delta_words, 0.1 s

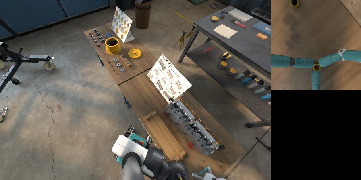R 489 1022 -237, 0 100 0, -66 0 -75, 8, tips 0 -9 166, 9 6 167, -10 6 167. Base. Camera 1016, 0 89 45, 100 1 0

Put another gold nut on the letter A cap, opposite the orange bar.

R left 10 up 50 away 29 ccw 3 close 8t500505497i492495496m508495495 B500500500
